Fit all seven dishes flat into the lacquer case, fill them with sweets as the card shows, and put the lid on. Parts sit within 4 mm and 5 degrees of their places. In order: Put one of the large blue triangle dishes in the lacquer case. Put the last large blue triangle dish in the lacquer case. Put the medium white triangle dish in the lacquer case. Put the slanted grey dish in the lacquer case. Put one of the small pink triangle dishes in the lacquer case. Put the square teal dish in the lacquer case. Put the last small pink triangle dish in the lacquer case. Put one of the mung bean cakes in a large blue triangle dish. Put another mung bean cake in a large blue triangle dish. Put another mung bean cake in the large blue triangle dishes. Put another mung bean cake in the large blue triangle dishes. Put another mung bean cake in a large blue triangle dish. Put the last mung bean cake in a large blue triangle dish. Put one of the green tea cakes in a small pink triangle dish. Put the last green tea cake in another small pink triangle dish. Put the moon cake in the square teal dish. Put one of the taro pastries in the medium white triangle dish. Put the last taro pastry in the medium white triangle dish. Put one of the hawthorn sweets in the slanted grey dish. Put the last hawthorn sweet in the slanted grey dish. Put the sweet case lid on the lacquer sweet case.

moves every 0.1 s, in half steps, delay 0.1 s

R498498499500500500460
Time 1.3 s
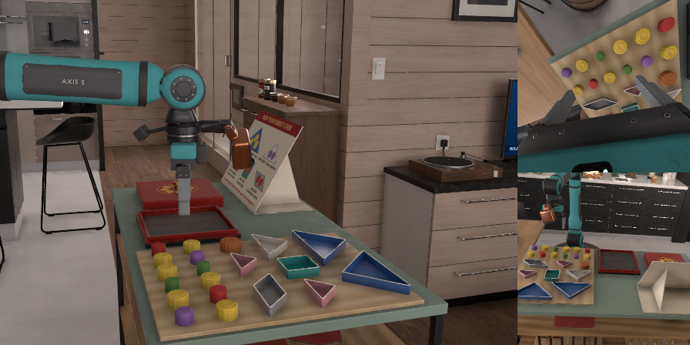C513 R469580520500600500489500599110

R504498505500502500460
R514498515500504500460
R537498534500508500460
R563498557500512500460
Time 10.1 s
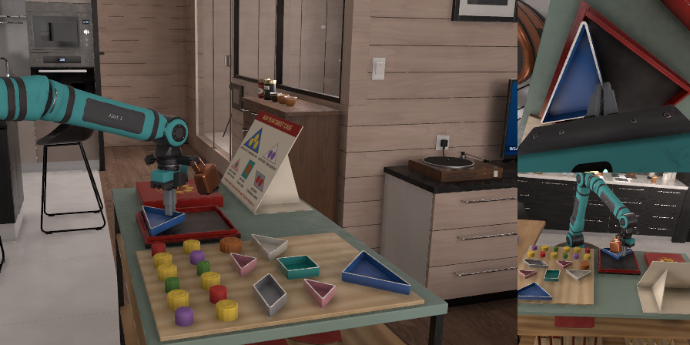C513 R444619626500600500546500589003

R495510497
R495508497
R497506498
hold
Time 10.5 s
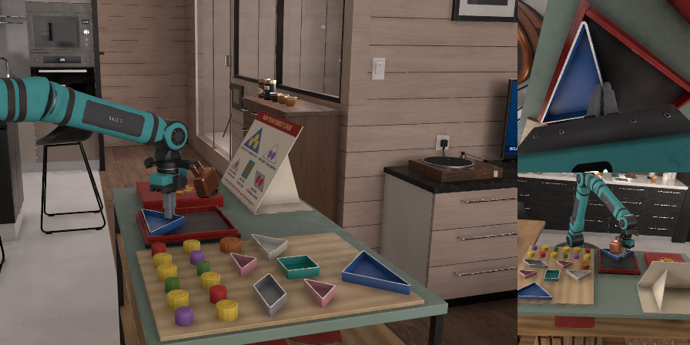C513 R443621626500600500546500589003

hold
hold
hold
R498498496500500500511
hold
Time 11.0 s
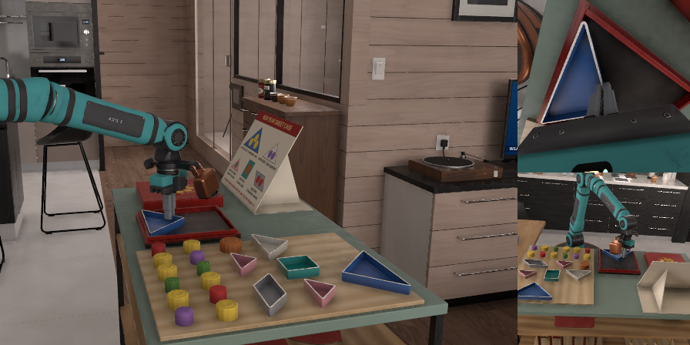C513 R443621626500600500546500589003

hold
R498498499
hold
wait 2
R498482499
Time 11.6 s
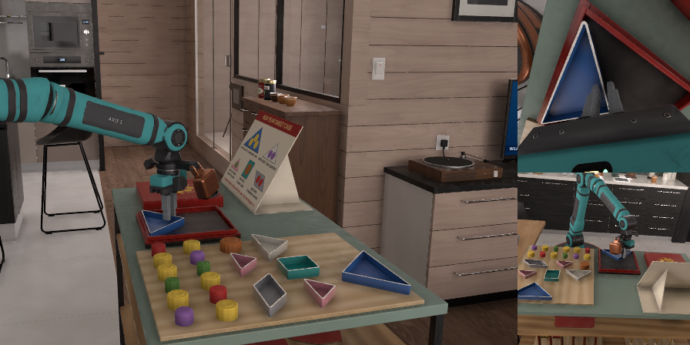C513 R443622626500600500546500589014

R502464494
R519438479
R543424460
R577434432
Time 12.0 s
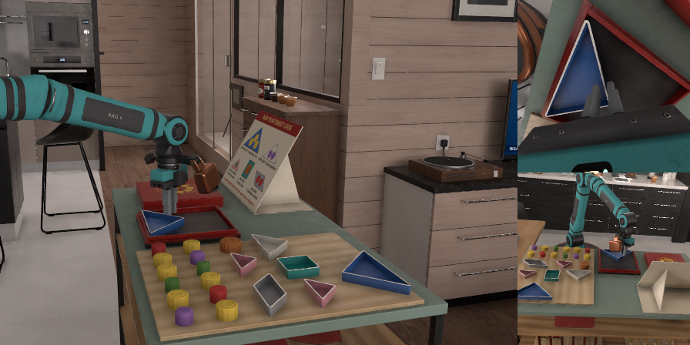C513 R446614624500600500546500589014

R605452410
R624476394
R633488389
R634494384
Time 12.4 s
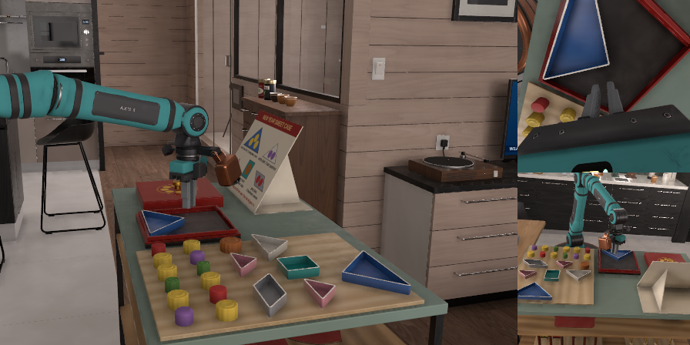C513 R464609609499600500546500589014

R634496384
R635498383
R634498384
R636500385
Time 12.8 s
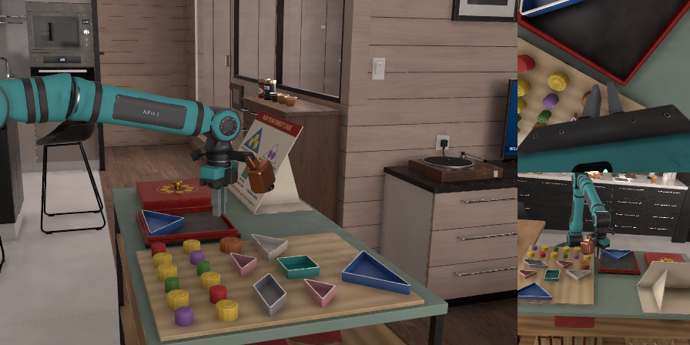C513 R486609591499600500546500589014

R636498385
R636498385
R635498383
R635498383
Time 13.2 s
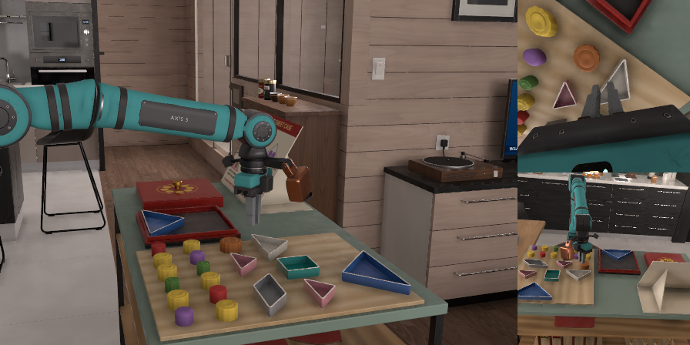C513 R508608573499600500546500589014

R634498384
R636498385
R636500385
R636500385
